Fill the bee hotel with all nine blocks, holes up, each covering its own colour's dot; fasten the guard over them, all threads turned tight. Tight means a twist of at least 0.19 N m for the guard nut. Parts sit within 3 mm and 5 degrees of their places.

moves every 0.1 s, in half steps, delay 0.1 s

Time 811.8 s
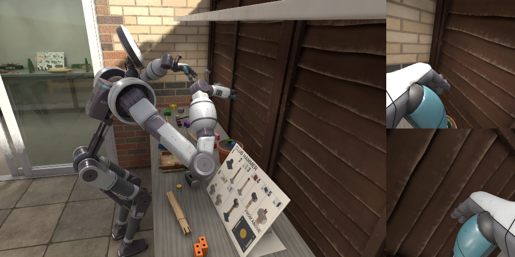C525 R552597603527515595590532470119t521486652i530630654m506630655e514658476 L503599689570571494482510402119t521514652i530370654m506370654e387618735

hold
R500496500e498508510 L500496500e507508497
R500484500e494522531 L500484500e517520489
R500470500e490524549 L500470498e524524482
R500458500500500498500e485514554 L500458500e527514479
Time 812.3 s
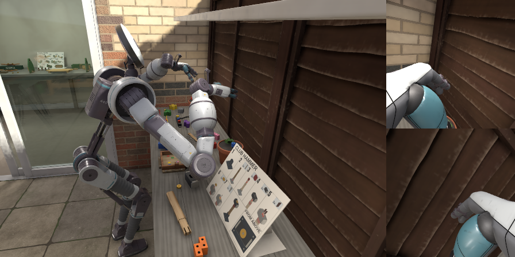C525 R552594603527515595590532470119t521486652i530630654m506630655e513660481 L503595688570571494482510402119t521514652i530370654m506370654e390621734

R498448500e487502554 L498448500502500498500e527504477
R498438500e494490560 L498438500e531496476
R498442500e492484549 L498442498e525488477
R500450500e487478536 L500450498e515480478
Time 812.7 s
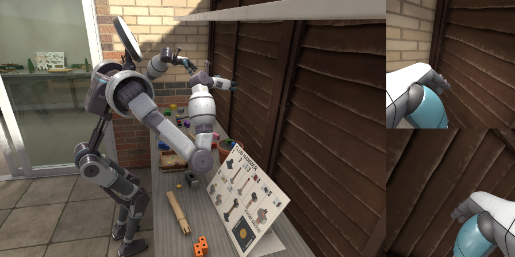C525 R552582603527514595590531470119t521486652i530630654m506630655e512659492 L502584688571570494482511402119t521514652i530370654m506370654e396620729

R500452500e481476531 L500450498e508476479
R498448500502500498500e480472531 L498448498e506472479
R498450500e478472526 L498450500e502472480
R498452500e478470526 L498454500500500498500e500474478
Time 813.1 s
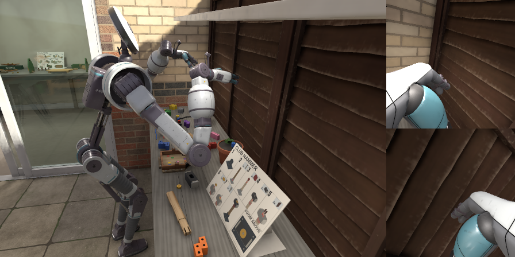C525 R552571602527513595591531471119t521486652i530630654m506630655e508653498 L502573688571570494482511402119t521514652i530370654m506370654e397615725

R498454500e478470528 L500454500e498474477
R498456500e474470525 L500456500e499472475
R500456500e472470527 L500456500e499472473
R500458498e470470529 L498458500e496474471
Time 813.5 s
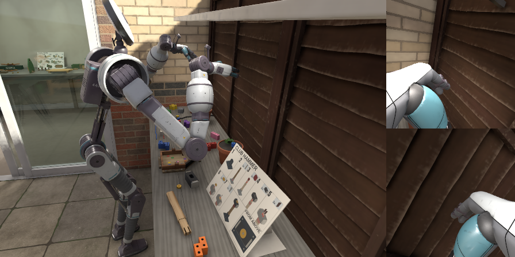C525 R551562602526513596591531471119t521486652i530630654m506630655e503647504 L502563688571570494481511402119t521514652i530370654m506370654e397609720

R500460500e465472532 L500460500e497478467
R500464500e460476537 L500464500e498484461
R502474502e454480538 L502474500500498502500e495490456
R504490503498502502500e448488534 L504490503e491500453
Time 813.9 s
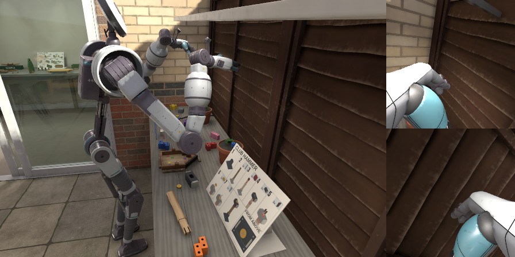C525 R551554602526513596591531471119t521486652i530630654m506630655e495642511 L502556688571570494482511402119t521514652i530370654m506370654e396606712

R505506503497502504500e458502536 L505506503499500504500e501520457
R505512503e476510530 L505514503e508524473
hold
R502494500 L502492500500498498500
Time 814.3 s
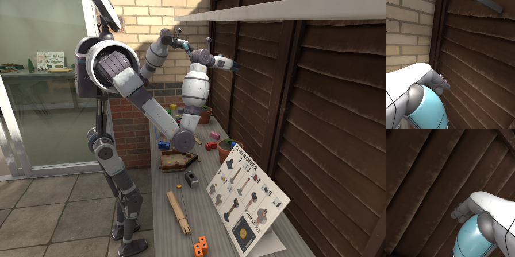C525 R553557603527515595590532470119t521486652i530630654m506630655e489643516 L503558689570572494481509402119t521514652i530370654m506370654e396609706

hold
L496496497
E511499
E536498
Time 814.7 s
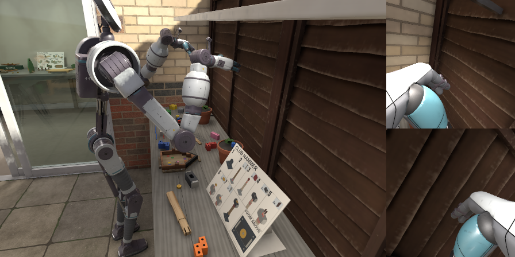C525 R552556603527515595590532470119t521486652i530630654m506630655e489643516 L503557689570571494482510402119t521514652i530370654m506370654e397609706

E570496
E604494
E630492
E642491
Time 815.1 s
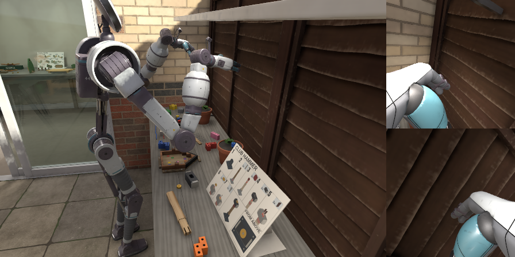C525 R553556603527515595590532470119t521486652i530630654m506630655e489643516 L503557689570571494482510402119t521514652i530370654m506370654e397609706

E639491
E620493
E588495
hold
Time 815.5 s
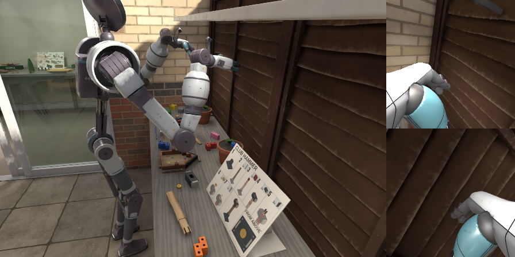C525 R552555603527515595590532470119t521486652i530630654m506630655e489643516 L503557689570571494482510402119t521514652i530370654m506370654e397609706

hold
hold
hold
hold
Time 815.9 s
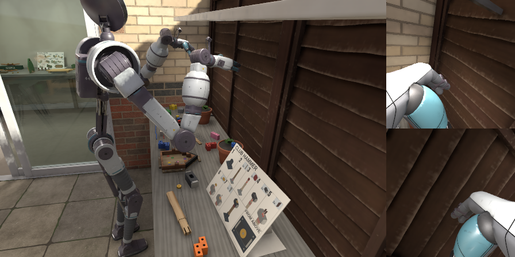C525 R552555603527515595590532470119t521486652i530630654m506630655e489643516 L503557689570571494482510402119t521514652i530370654m506370654e397609706

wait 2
E496500
E478500
E449500
E414500
E382500
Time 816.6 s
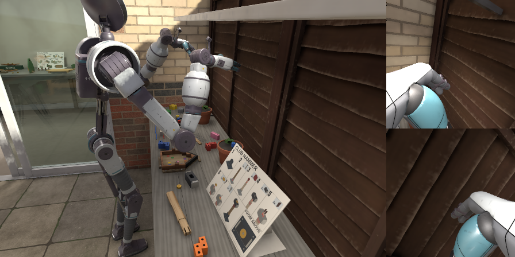C525 R552555603527515595590532470119t521486652i530630654m506630655e489643516 L503557689570571494482510402119t521514652i530370654m506370654e397609706

E359500
E347500
E347500
E359500
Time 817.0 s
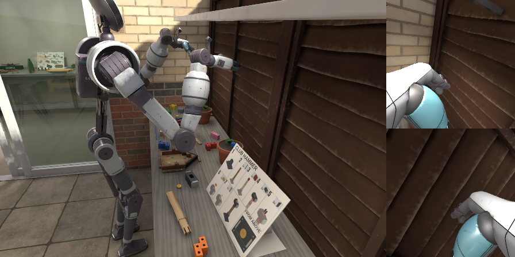C525 R552555603527515595590532470119t521486652i530630654m506630655e489643516 L503557689570571494482510402119t521514652i530370654m506370654e397609706

E383500
E416500
hold
hold
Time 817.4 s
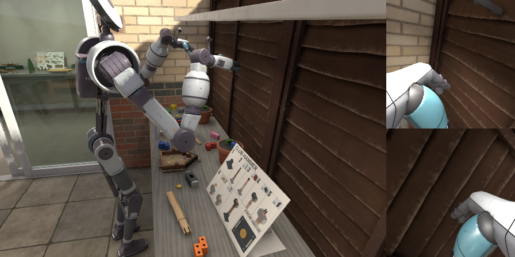C525 R552555603527515595590532470119t521486652i530630654m506630655e489643516 L503557689570571494482510402119t521514652i530370654m506370654e397609706

hold
hold
hold
hold
hold
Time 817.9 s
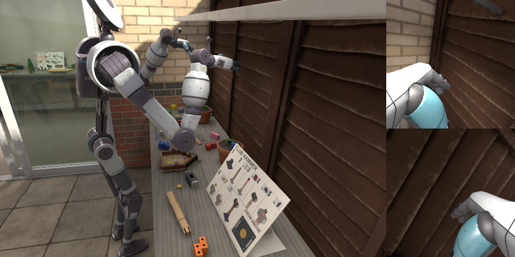C525 R552555603527515595590532470119t521486652i530630654m506630655e489643516 L503557689570571494482510402119t521514652i530370654m506370654e397609706

E505500
E526502
E559506
E591509
E610511
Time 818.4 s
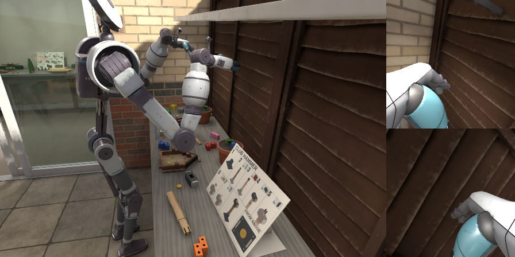C525 R552555603527515595590532470119t521486652i530630654m506630655e489643516 L503557689570571494482510402119t521514652i530370654m506370654e397609706

E608511
E586508
hold
hold
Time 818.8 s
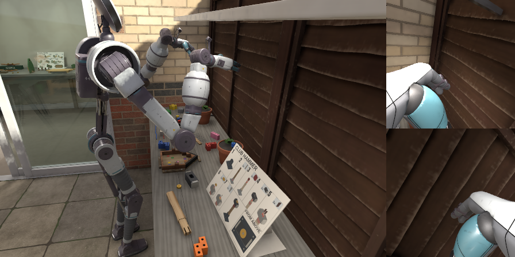C525 R552555603527515595590532470119t521486652i530630654m506630655e489643516 L503557689570571494482510402119t521514652i530370654m506370654e397609706

hold
hold
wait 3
B499500498
B495500491
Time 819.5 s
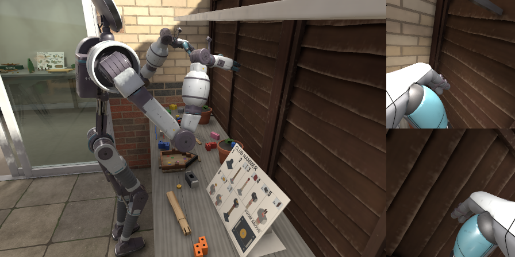C525 R552555603527515595590532470119t521486652i530630654m506630655e489643516 L503557689570571494482510402119t521514652i530370654m506370654e397609706

B489501480
B482501467
B475502455
B469503445
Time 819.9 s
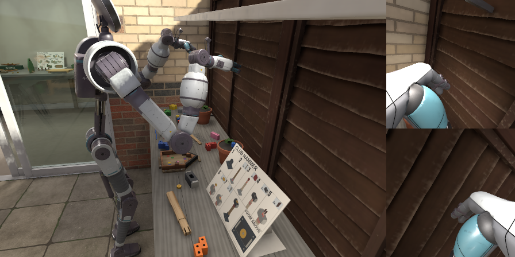C525 R551556590533515593588532464119t521486652i530630654m506630655e479643504 L507557679570571489475509404119t521514652i530370654m506370654e403609701

B464504436
B460504429
B457505423
B456505419
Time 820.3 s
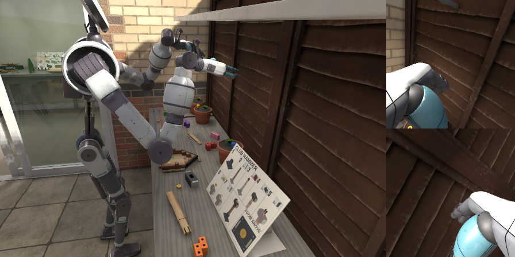C525 R538555551550515585579532448119t521486652i530630654m506630655e451643479 L512557646566571477458510410119t521514652i530370654m506370654e415609688

B455506417
B455506417
B455506419
B458505423
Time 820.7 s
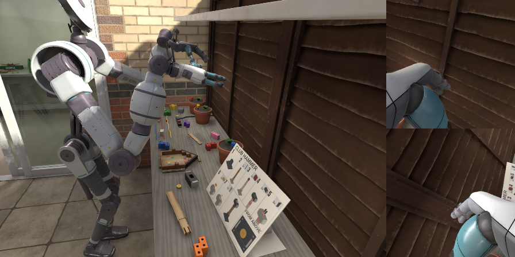C525 R514555507568515572565532431119t521486652i530630654m506630655e412643458 L510557606559571462438510422119t521514652i530370654m506370654e426609669

B461504430
B466503437
B471503446
B476502457
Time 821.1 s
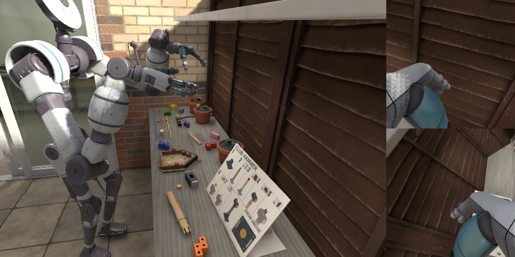C525 R485555476581515557551532420119t521486652i530630654m506630655e379643448 L501557574551571451424510436119t521514652i530370654m506370654e432609653

B483501469
B490501481
hold
hold
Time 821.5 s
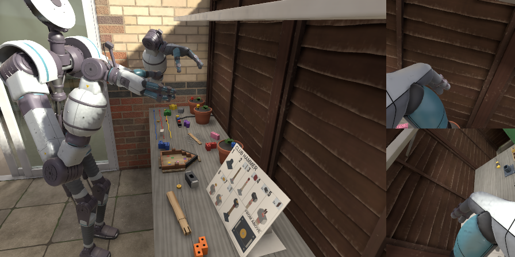C525 R472555465585515550544532416119t521486652i530630654m506630655e367643446 L496556561547571447419510442119t521514652i530370654m506370654e433609647

hold
hold
hold
hold
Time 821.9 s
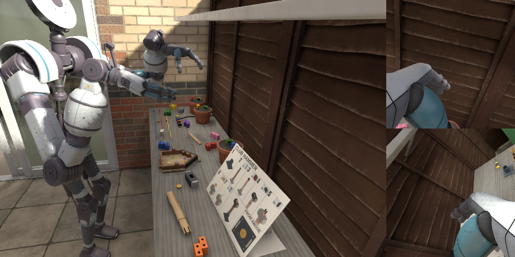C525 R474555465585515550544532416119t521486652i530630654m506630655e368643446 L497557562546571447419510442119t521514652i530370654m506370654e433609647

hold
hold
hold
hold
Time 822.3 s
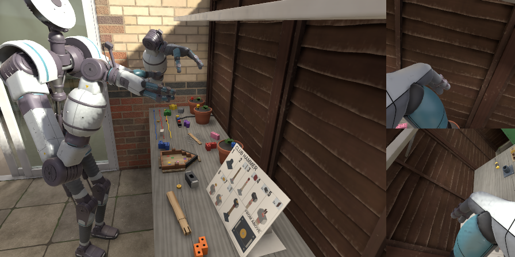C525 R473555465585515550544532416119t521486652i530630654m506630655e368643446 L497557562547571447419510442119t521514652i530370654m506370654e433609647

hold
Li499500500m500503500
Li497500500m500524497
Li494500500m501557479
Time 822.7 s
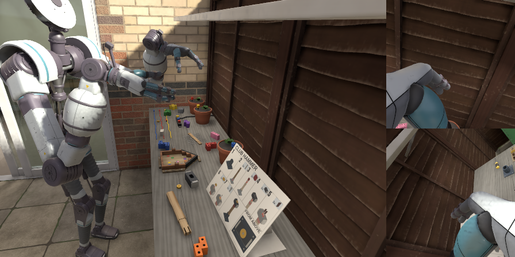C525 R473555465585515550544532416119t521486652i530630654m506630655e368643446 L497557562547571447419510442119t521514652i529370654m506373654e433609647

Li493500499m502566451
Lm502545446
Lm502517464
hold
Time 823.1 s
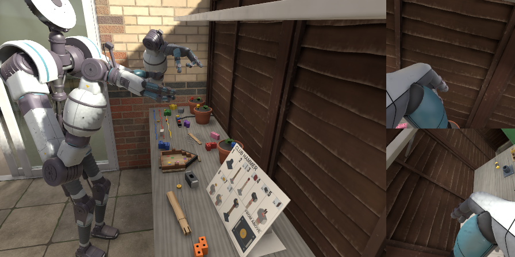C525 R473555465585515550544532416119t521486652i530630654m506630655e368643446 L497557562547571447419510442084t521514652i522374654m508444601e433609647

Lm500500495
Lm500500498
Ri499500500m500497500
Ri497500500m500476497
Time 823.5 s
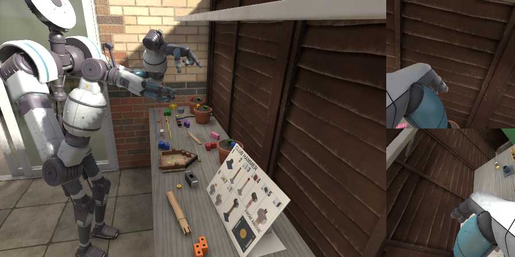C525 R473555465585515550544532416119t521486652i530630654m506630654e368643446 L497557562547571447419510442083t522514652i522374654m508446593e433609647

Ri494500500m501442479
Ri493500499m502434450
Rm502456446
Rm502484464
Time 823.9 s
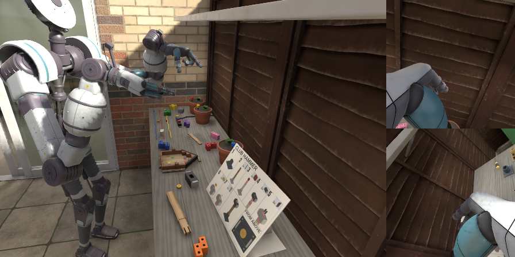C525 R473555465585515550544532416085t521486652i522626654m508558607e368643446 L497557562547571447419510442083t522514652i522374654m509446593e433609647

hold
Rm500499496
Ri500499500m500500498 Lt500499500i500501500
R499504494498500500500t500504501i500495500 L499504506500502500500t500496501i500505500
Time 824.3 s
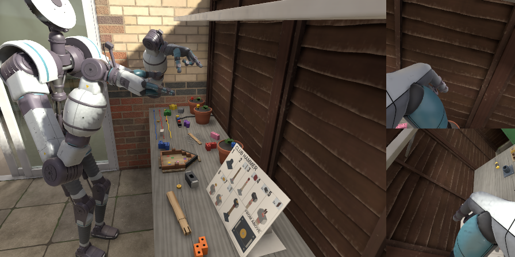C525 R473555465585515550544532416083t521486652i522624655m508554593e368643446 L497557562547571447419510442082t522513652i522376654m509446593e433609647

R495508485494498501500t500507501i500493500 L497506517500504502500t500493501i500507500
R489518467489498504500t500510501i499494499 L497514533503508504500t500491501i500506499
R484528450483496506500t500510500i500494498 L494520550505512505500t500490500i500506498
R479540435477494507500t500510500i500493499 L492532569507516507500t499490500i499507499
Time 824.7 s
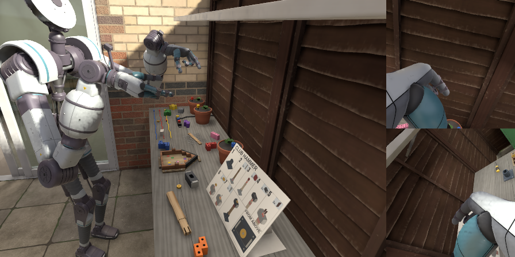C525 R472559459584521550545527414066t522497653i522613655m509555593e362643441 L496560568542573446416509446066t522503653i522387655m509446593e429610654

R475548426473494508500t500510500i500492500 L489538584508518509500t499490500i499508500
R472552422469494508500t500510500e403490434 L490544590510520508500t500490500e428510598
R470554422467494509500t500511500i500495500 L490546592511520506500t500489500i500505500
R470556424466494511500t500505500i500495500 L490548590513520503500t500496500i500505500
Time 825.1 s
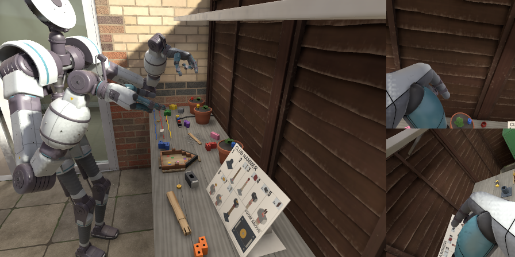C525 R466570444580536548548511413049t522510653i522605655m509555593e342641429 L494569585531578446409508459049t521490653i521395655m509446593e415613673

R470560431466494511500t500504500i500495500 L489552586515520501500t500496500i500505500
R470562435466494511500t500501500i500499500 L491556584515520501500t501500500i500501500
R471562439466494511500t500509500i500492500m500500498 L492558583516520499500t501491500i501508500m500500498
R470562445466494513500t500501500i500499500m500499500 L492558581518518498500t500499500i500501500m500499500
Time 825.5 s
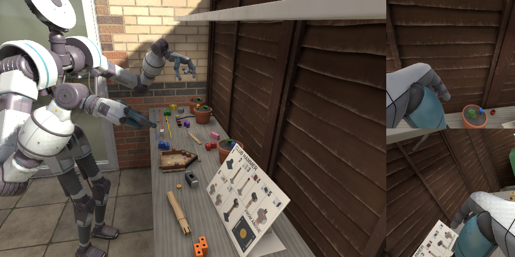C525 R460583430574553541552494415042t522515653i522600655m509555592e323638421 L491580603523584451404511474042t522486653i521400655m509446592e396613689

R469564449466494513500t500501500m500500501 L491560577518518496500t499499500i500499500m500500501
R468566451466494513500m500500501 L493562575519516494500i500497500m500500501
R468568455464494512500 L493564575521516494500
R469568459464496512500e425476485 L492564571523516493500
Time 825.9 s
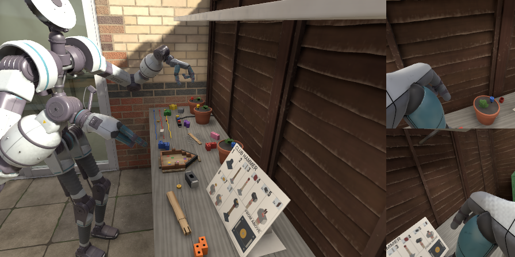C525 R453597419567568529557478421041t522516653i522600655m509554593e307634416 L489593619521589460402518487041t521485653i522400655m509445593e379612701

R468568466464496513500e430476488 L494566569523514493500
R467568470464494515500 L493568565523514491500
R468570474464494513500 L492570563525512491500
R469572476464494513500 L494572560527512490500
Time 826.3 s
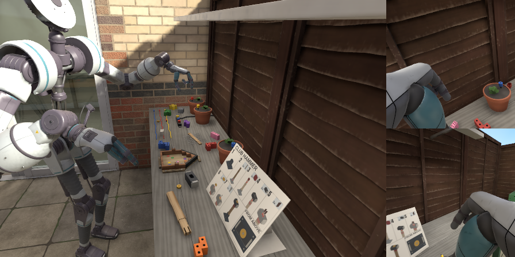C525 R446612412559580513563464431041t522516653i522600655m509554593e293630415 L488607633523593473403525501041t521485653i522400655m509445593e363613706

R467572480464496515500 L494572558528510488500
R468570484464496515500 L495572554528510488500
R467574488464494515500e454488505 L494574552528510488500
R467574490466494515500e455490507 L496570552530508488500
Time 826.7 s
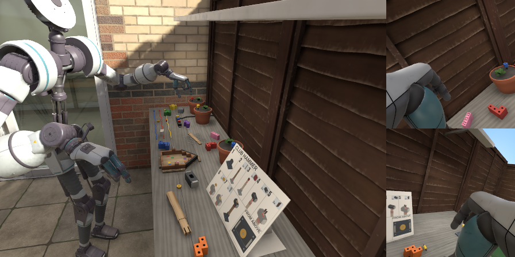C525 R439627408551586494569455444041t522516653i522600655m509554593e283628416 L487621645530595489406531514042t521485653i522400655m509445593e351615707

R468574494466494515500e459494510 L495570548530506488500
R471568498468496515500e466502515 L496564542528506488500
R473562499472496512500e473504516 L495560536524506489500
R478552500478496511500 L497548527521504492500
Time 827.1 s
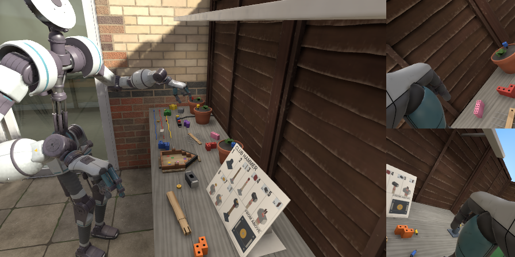C525 R432640406543587476576451457041t522516653i522600655m509554593e276628419 L487634655538592506410535525042t521485653i522400655m509445593e342617707

R482544502482496510500 L498540521517502494500
R488526500487498507500 L499524515511500496500
R492520502491500504500 L498520511507500496500
R496510501 L499512504
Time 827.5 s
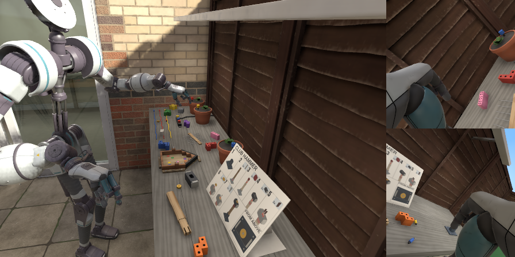C525 R429647406539586467579450464041t522516653i522600655m509554593e273628421 L486641659541590514411536529042t521485653i522400655m509445593e338619706

R500504500498500500500
hold
hold
R510500500t500499500
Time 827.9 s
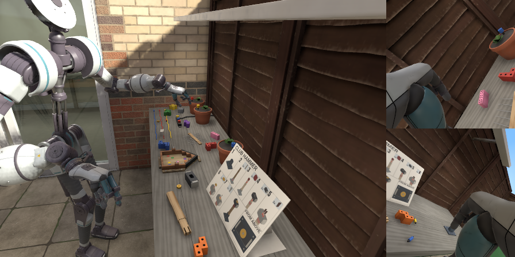C525 R429648406539586467579450464041t522516653i522600655m509554593e273629421 L486641659542590514412536529042t521485653i522400655m509445593e338620705

R524500499500498502500t500496500i500504500
R548500496501496504500t500495500i500505500
R568500494504492507500e572476451
R586498493505486513500
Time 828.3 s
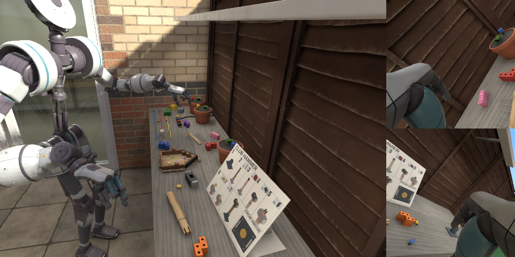C525 R438648405538587468581453466047t522512653i522604655m509554593e282628416 L486641659542590514411536529042t521485653i522400655m509445593e338620705

R596496491508482519500
R598498488508480521500e612474457
R600496488510478518500e615514495
R600496492510478518500e620540520
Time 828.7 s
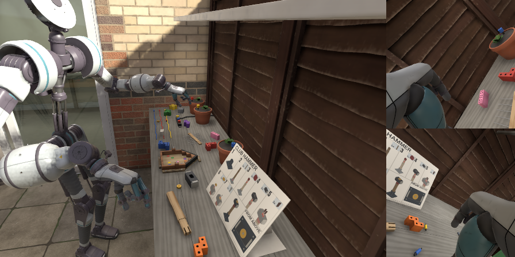C525 R457648403529593477591466475048t522511653i522605655m509554593e305623407 L486641659541590515411536529042t521485653i522400655m509445593e338620705

R601496496509478516500e623522514
R605500495509476516500e623496501
R607504493509476516500
R606514491509476514500
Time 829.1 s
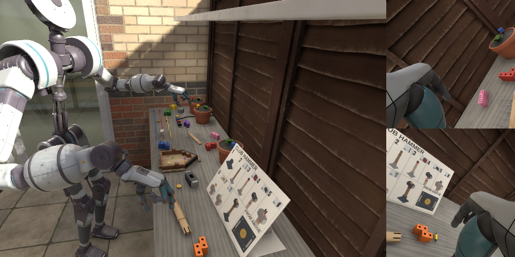C525 R478648402519597487597480489048t522511653i522605655m509554593e330623409 L486641659541590515411536529042t521485653i522400655m509445593e338620705

R605526493507476513500
R601540494507476513500
R597548495507476513500
R587562495506476511500
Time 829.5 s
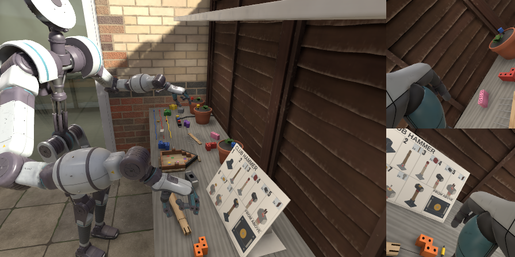C525 R498656401510599495599490505048t522511653i522605655m509554593e356619413 L486641659541590515411536529042t521485653i522400655m509445593e338620705

R576572495506478509500
R560578496504480509500
R546576497504484507500
R529570500503488505500
